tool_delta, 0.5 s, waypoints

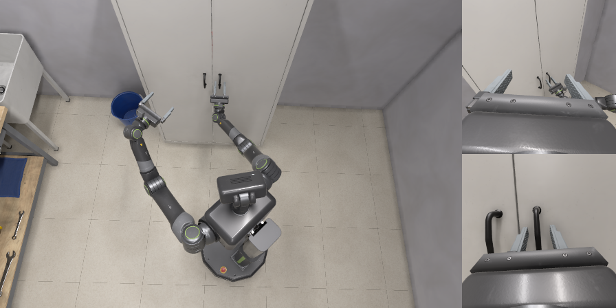R 11 1683 1120, 2 -46 89, 100 0 -2, 44. L -271 1364 795, 54 9 84, 81 19 -55, 110. Camera 2737, 4 93 36, 100 -5 0

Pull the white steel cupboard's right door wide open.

R500500499500500500456 L500499499
